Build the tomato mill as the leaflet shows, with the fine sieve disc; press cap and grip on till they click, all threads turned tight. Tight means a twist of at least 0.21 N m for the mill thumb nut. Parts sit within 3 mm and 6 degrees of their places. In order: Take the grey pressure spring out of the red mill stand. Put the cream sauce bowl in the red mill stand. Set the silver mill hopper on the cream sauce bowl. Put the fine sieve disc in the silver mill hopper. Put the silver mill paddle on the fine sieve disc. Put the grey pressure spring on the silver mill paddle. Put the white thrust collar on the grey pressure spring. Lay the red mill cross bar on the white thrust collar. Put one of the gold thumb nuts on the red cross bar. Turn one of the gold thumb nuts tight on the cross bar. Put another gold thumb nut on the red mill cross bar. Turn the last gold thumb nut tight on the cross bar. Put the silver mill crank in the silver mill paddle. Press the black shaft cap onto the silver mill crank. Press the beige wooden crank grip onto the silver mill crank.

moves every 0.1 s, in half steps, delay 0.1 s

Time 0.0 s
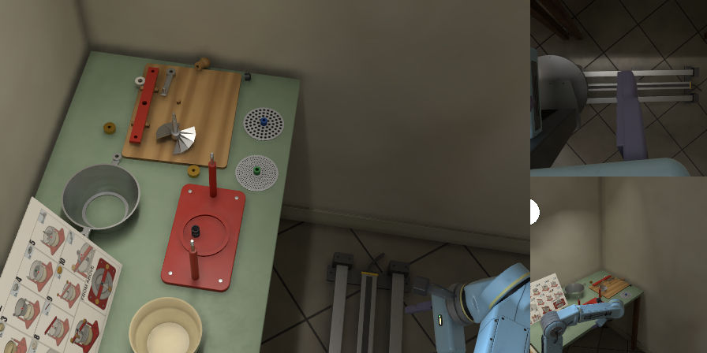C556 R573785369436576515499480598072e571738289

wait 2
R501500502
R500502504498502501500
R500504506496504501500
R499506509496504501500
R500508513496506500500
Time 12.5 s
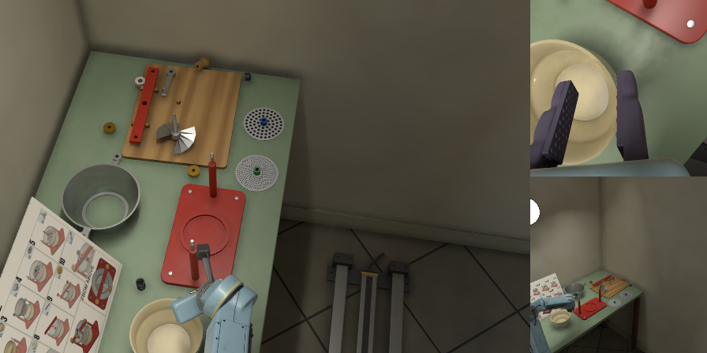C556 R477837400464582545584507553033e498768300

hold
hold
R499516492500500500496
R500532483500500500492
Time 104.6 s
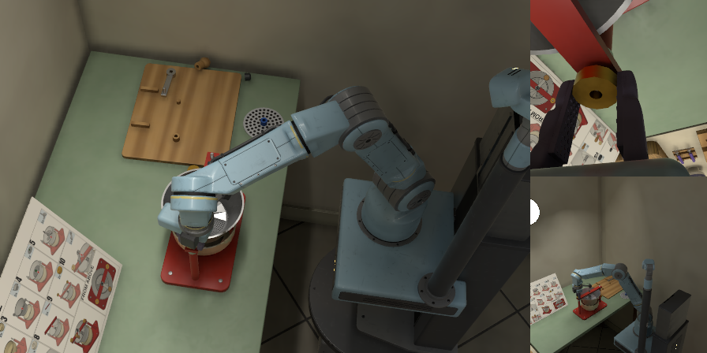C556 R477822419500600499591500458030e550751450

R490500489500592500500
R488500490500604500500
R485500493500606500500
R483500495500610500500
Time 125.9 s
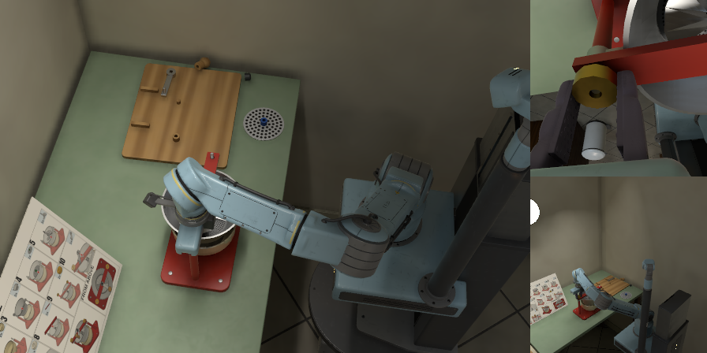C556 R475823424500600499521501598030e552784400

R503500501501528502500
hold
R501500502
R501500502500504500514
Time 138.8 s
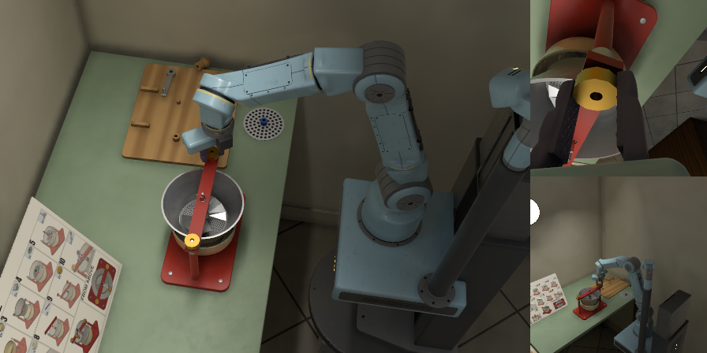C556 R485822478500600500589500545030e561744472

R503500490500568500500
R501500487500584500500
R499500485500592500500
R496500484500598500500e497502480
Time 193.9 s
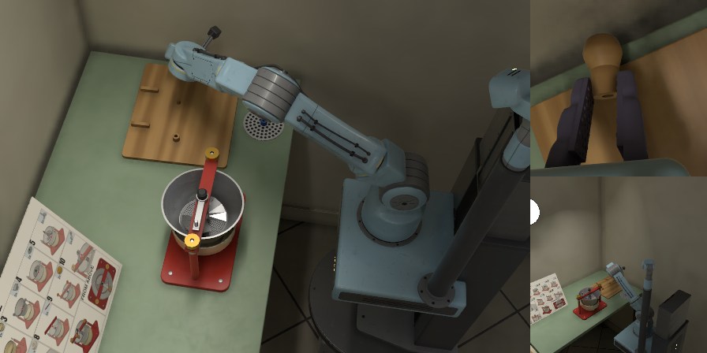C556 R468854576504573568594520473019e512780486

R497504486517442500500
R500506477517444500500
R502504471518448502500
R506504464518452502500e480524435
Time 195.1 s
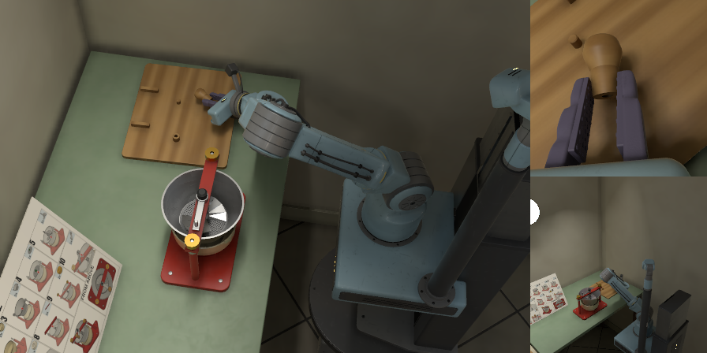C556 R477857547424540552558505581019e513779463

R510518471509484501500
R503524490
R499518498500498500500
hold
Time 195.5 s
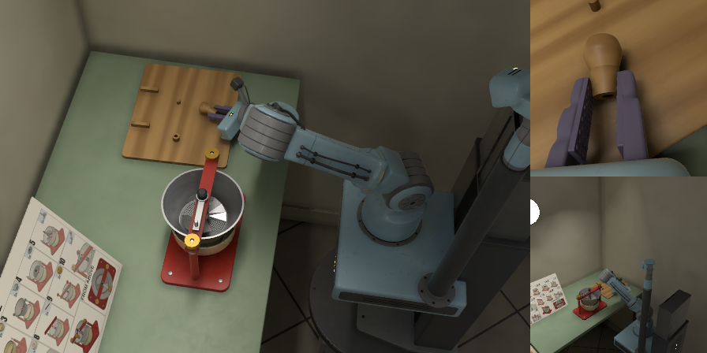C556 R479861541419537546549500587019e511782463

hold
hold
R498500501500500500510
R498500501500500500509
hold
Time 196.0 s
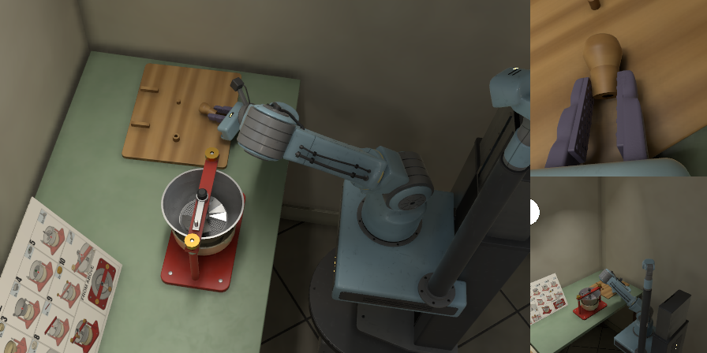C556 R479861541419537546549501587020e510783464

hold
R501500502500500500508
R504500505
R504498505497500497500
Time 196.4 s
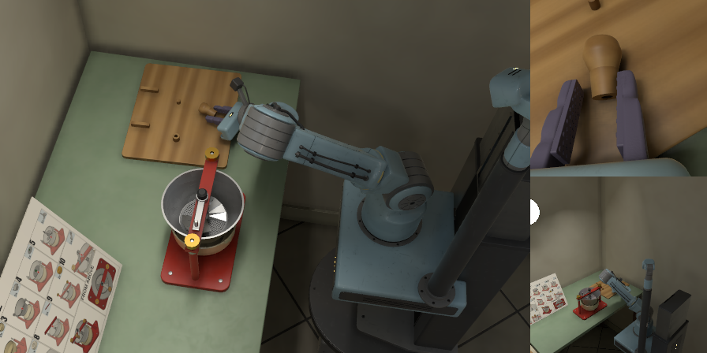C556 R479861542419537546549501587032e510783464

R501498504494500489500
R499500503488500479503
R501502504482500468500
R504500505480500465500e545442517
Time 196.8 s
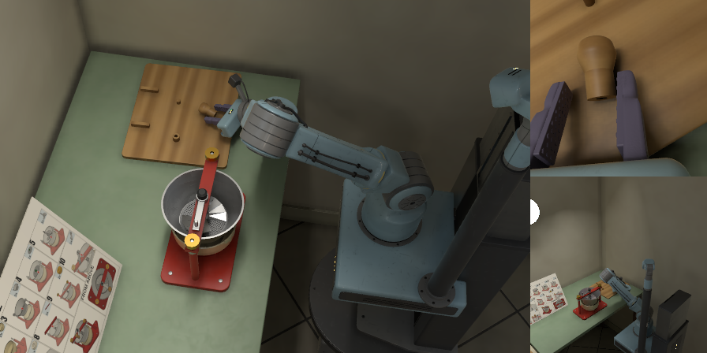C556 R479861542422546543549501587040e512780464

R503500501481498466500e550440531
R503500501482498468500
R500500500484500470500
R500500500486500473500
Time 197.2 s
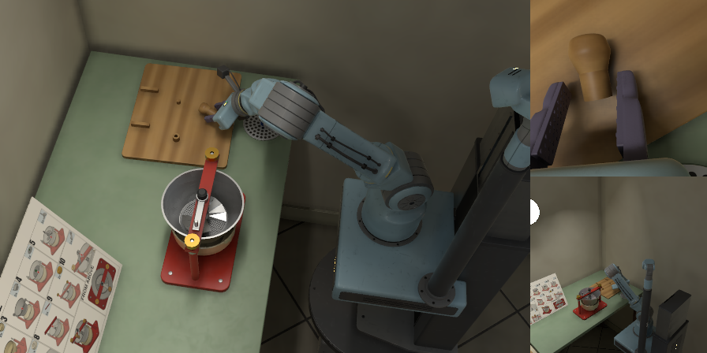C556 R480861543436569535549501587039e522768469

R502500499487500475500
R502500499487498475500e515486518
R500500500487498475500e497502503
R500500500486500473500e482516492
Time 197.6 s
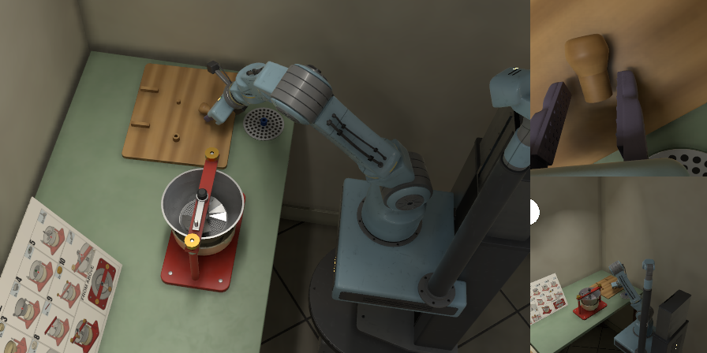C556 R480861543451583527549500587039e527764474

R502500499485500471500
R502502499484500468500
R502504499479500461500
R502504499475500456500
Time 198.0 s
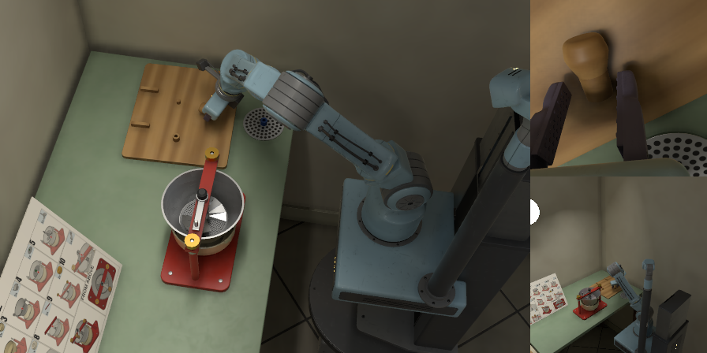C556 R479861543470594517548500588040e522768472

R503502501474500452500
R503502501474500452500
R502504499474500454500
R502504499474500454500
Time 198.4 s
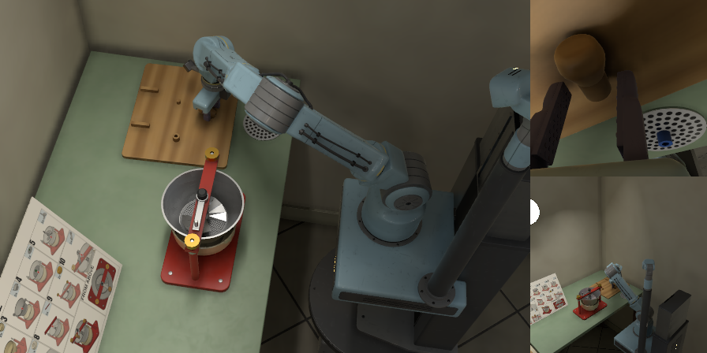C556 R479862543504600498547500588040e513778478

R502502499477500455500
R502502499480500463500
R502502499484500474500
R502500499489500483500
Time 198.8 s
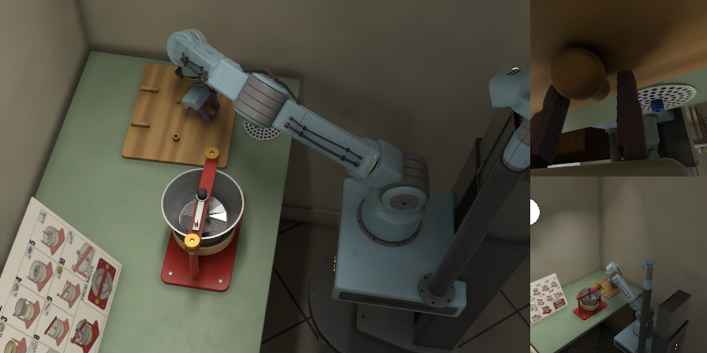C556 R480862543535592482547500588040e507789490

R502500499497500491500
hold
hold
R499500498498500501494
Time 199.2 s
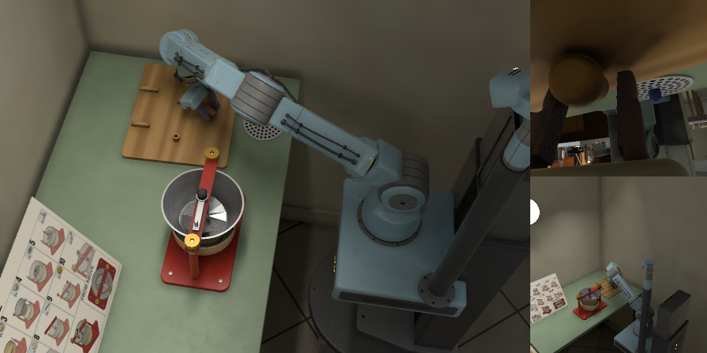C556 R480863543543588478547500588039e506792494

R495502493
R494506489501500502490
R494506489
R495502493500500500500
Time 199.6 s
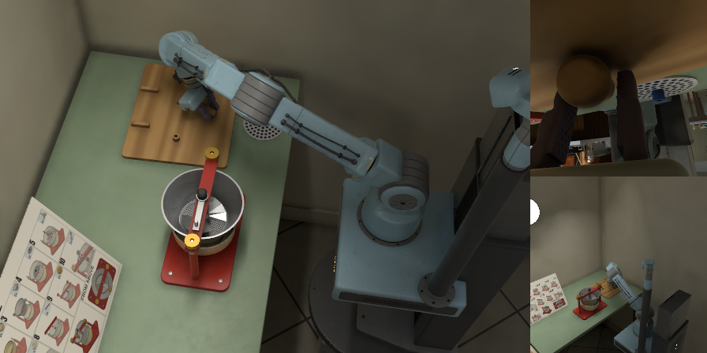C556 R479863542542588477547500588027e506792493

hold
hold
R500500500500500500473
hold
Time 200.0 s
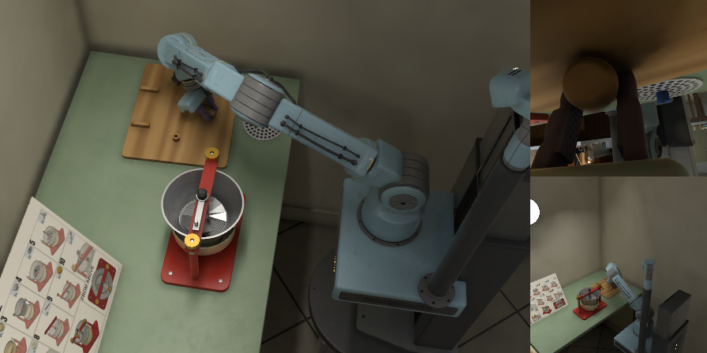C556 R479863541542588477547500588027e506792492

hold
hold
R500500500
R500484500
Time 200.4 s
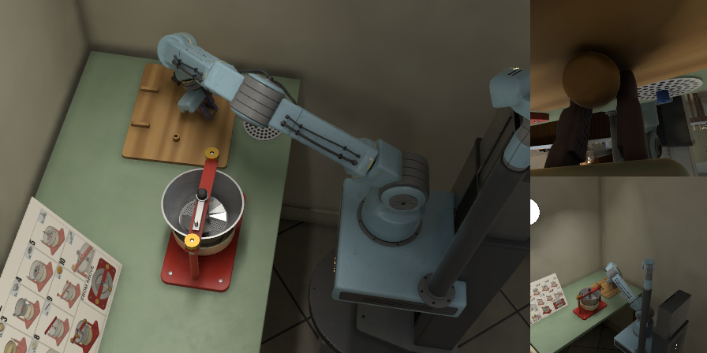C556 R478863541542588477547500588020e506792492

R500466500
R500460500
R500466500
R500480500
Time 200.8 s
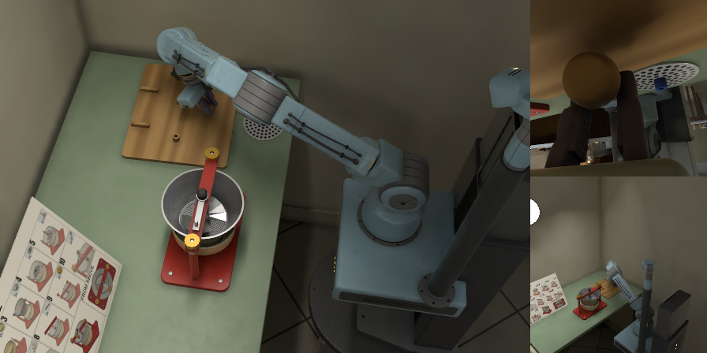C556 R478857541542588477547500588019e507789492

hold
hold
hold
R500484487500494506500
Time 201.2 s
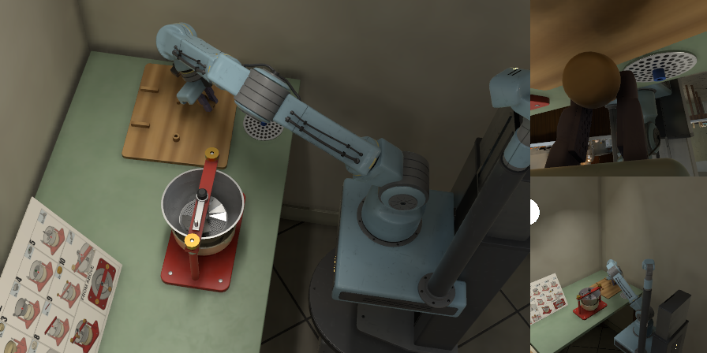C556 R479855541542588477547500588019e508788493

R497466474502486512500
R495444457505478519500
R491430446505472526500
R492422439506470528500e554428427
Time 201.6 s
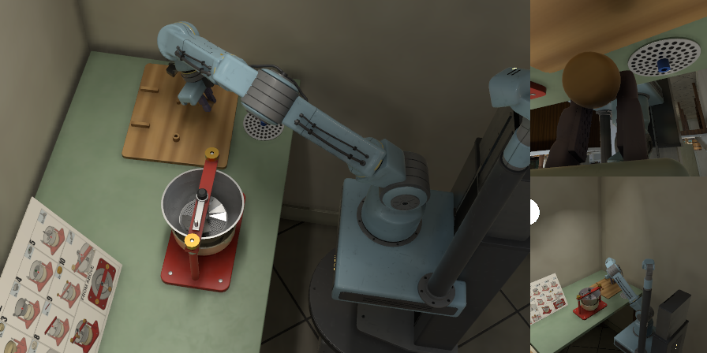C556 R477846533534593484535503594019e512780485

R492420437504470528500e560432431
R490420438504470528500e568434441
R490418438507468530500e576434451
R489424436504468528500
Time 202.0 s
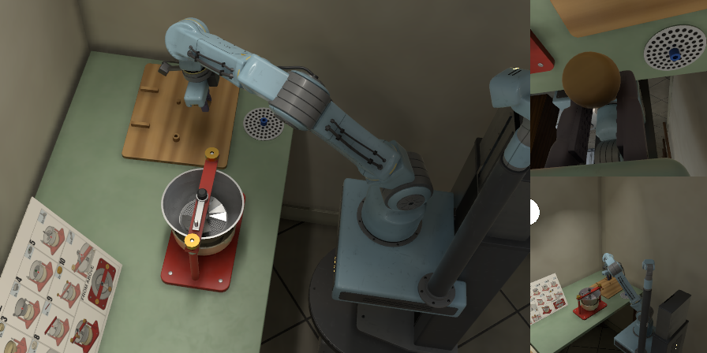C556 R476828520515599494511504599019e526765470

R489430429502468529500
R489446425498470529500
R489460419491470529500
R488478417487470528500
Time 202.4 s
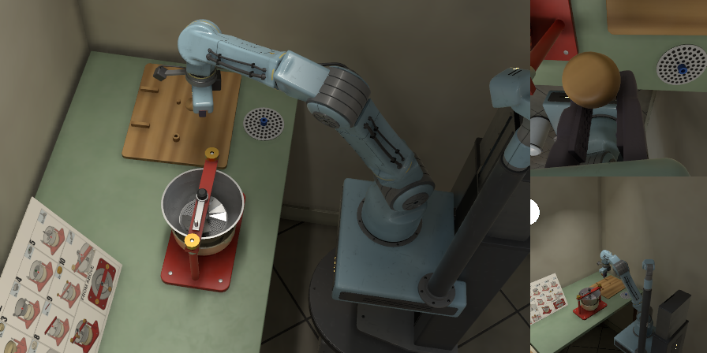C556 R473814504494600496486503599019e543753463

R488492411484470527500
R489498408484468525500
R490498410482468526500
R490496410482470526500
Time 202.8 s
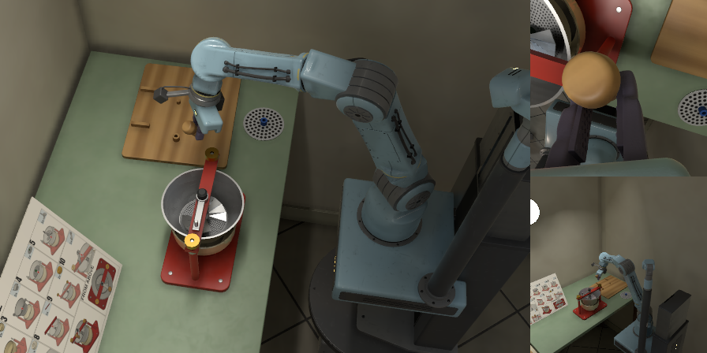C556 R471812484477595481462509592019e555747462

R490496410481470524500
R491498407481470524500
R490498410482470526500
R492496409482470526500
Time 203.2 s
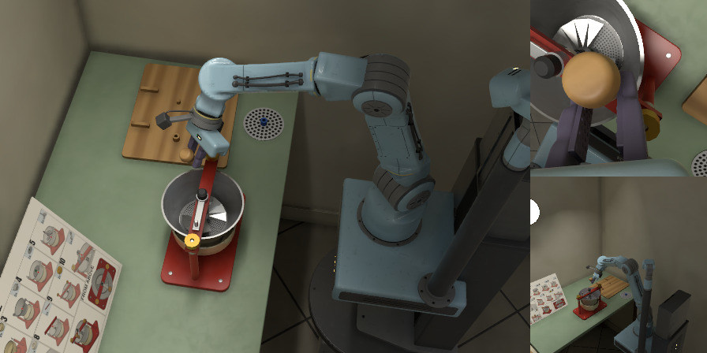C556 R469811464466586462441511580019e562744464

R492496409482468526500
R493496411482470526500
R492496409482470526500e493504488
R494496410482470526500e487506483
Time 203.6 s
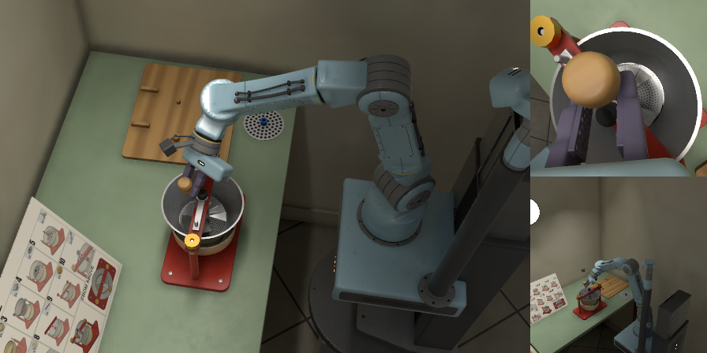C556 R467811444461573443422507563019e563744464

R495498417483472523500
R497510446489480517500
R498522471495488508500
R500518487497496503500
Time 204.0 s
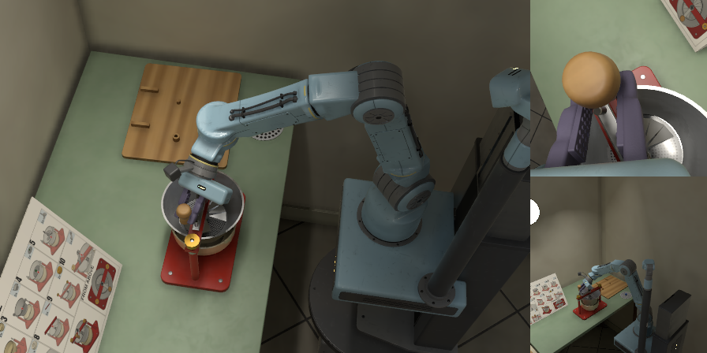C556 R467812429463561430412500547019e560745460

hold
hold
hold
R514498510
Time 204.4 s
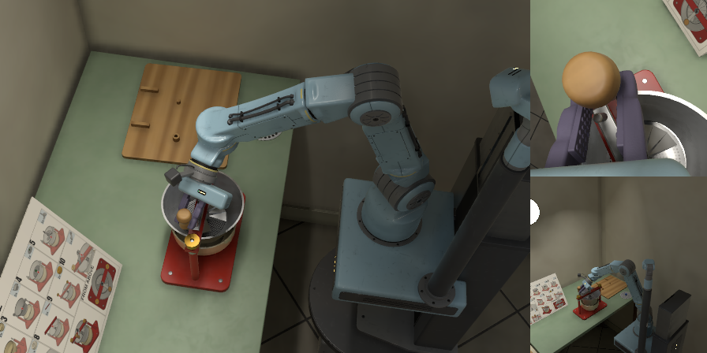C556 R466813428463560429411500547019e558746460

R527498516500498500500
R527504516
R519512510
R511512507
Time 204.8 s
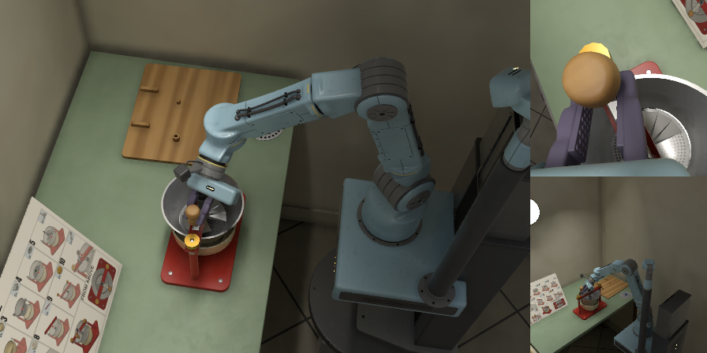C556 R471814431463560429411500546019e561744462

R503510503
R500514500
R500518500
R500516500
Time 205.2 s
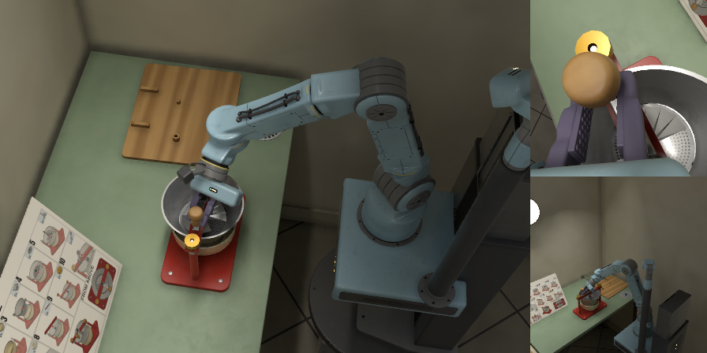C556 R472817431463560429411500546019e561744462

R500514500
hold
R500502500
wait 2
R499506498
R499512496
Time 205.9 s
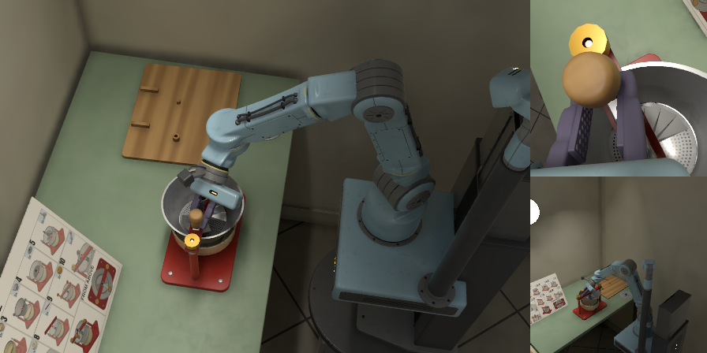C556 R472819432463560429411500546019e560745461

R499516496
R498518494
R497520492
R497522492
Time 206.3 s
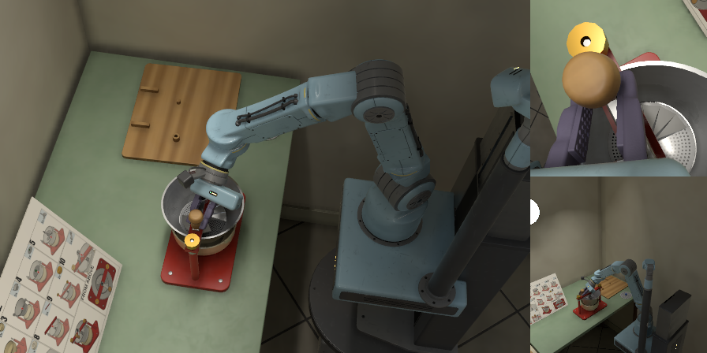C556 R472820432463562430411499546019e559745461

R497524492
hold
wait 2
R497520492494500500500
R498516494
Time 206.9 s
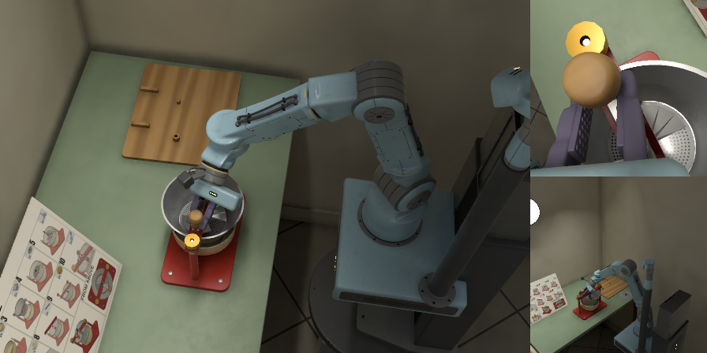C556 R472820432463562431411498546019e559745461

R498512494
R499510496
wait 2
R501502497
R501496497
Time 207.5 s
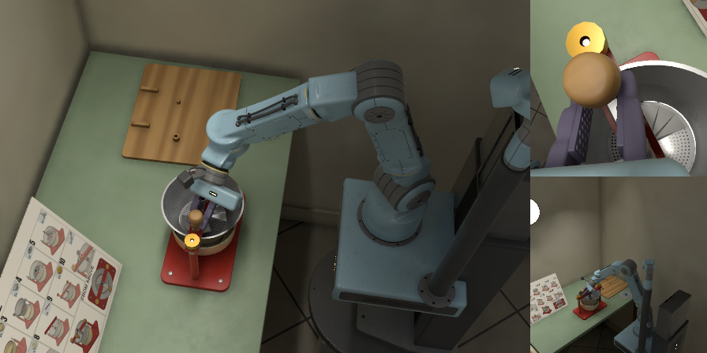C556 R472820432463562431411498546019e560745461

R500492500
R500492500
hold
hold
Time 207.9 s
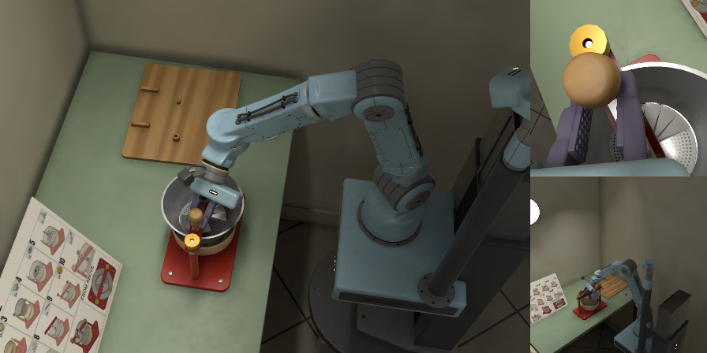C556 R472819432463560429411500546019e560745462

hold
R502500499
R504504499502496499500
R512504498502482499500
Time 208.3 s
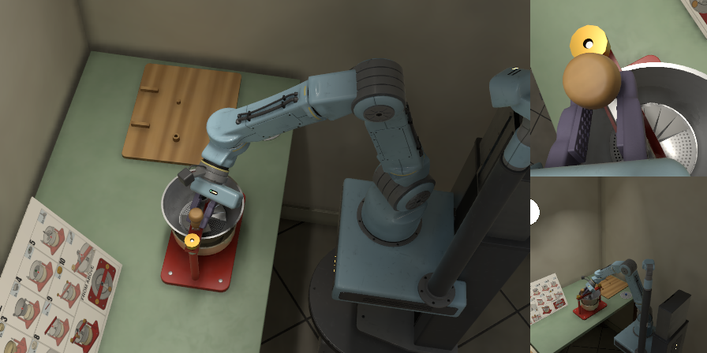C556 R472819432463560429411499546019e560745462

R522504496500464500500
R531502497500448500500
R538502499499440498500
R540502504499438498500
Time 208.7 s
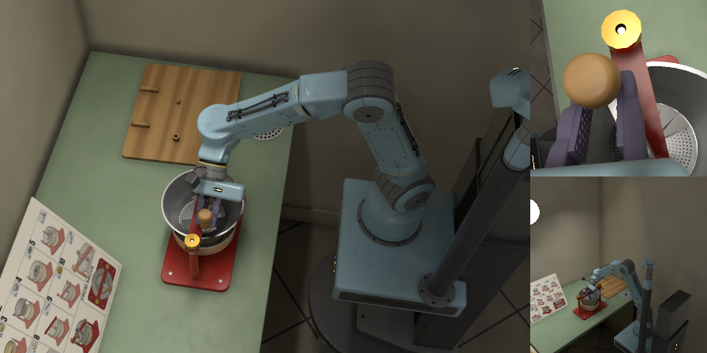C556 R478819431486561422401499517019e556746462

R540502509498436501500
R537502514498436501500
R537502518499436498500e459524498
R532502522499438498500e460524496
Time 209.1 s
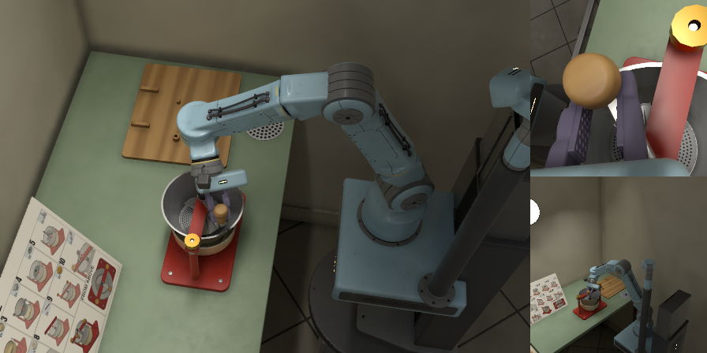C556 R486819433524561424405498469019e547750463

R531502525499436498500
R528502528499436498500
R524504530500438500500
R517504530499444498500
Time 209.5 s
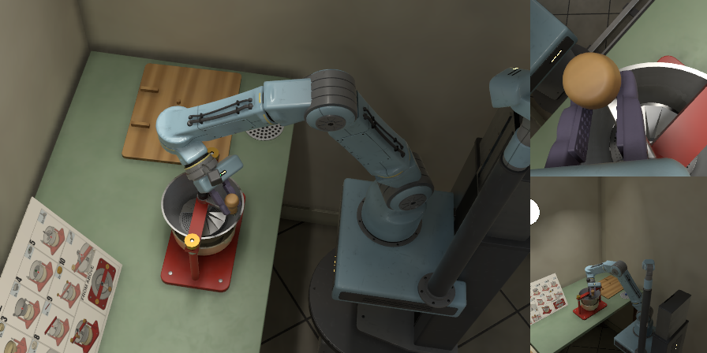C556 R492819439556561444430499428019e539755463

R511502524499456498500
R505502513500474496500
R500500504499492492500
hold
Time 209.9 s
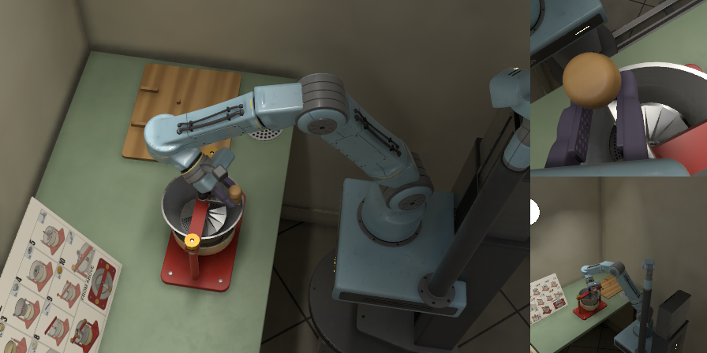C556 R494819443570561462452500412019e535758463

hold
hold
R501506497501502502500
R500510496501502508500
